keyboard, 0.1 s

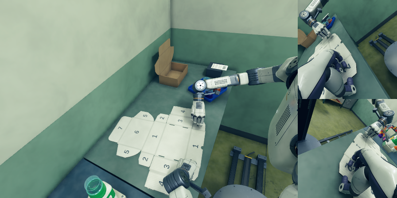R 232 782 671, -2 99 -13, -18 -14 -98, 16, tips 18 24 108, 18 67 107, 6 43 75, -10 40 66, -21 39 60. L 117 782 365, 6 99 12, -50 13 -86, 18, tips 18 -22 108, 17 -67 108, 6 -44 74, -10 -40 66, -21 -39 59. Base. Camera 1564, -6 64 76, 100 9 0

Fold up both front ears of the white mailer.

R> r7 s2 x3 L> r7 w2 k1 l1 x15 thumb -1 -2 0
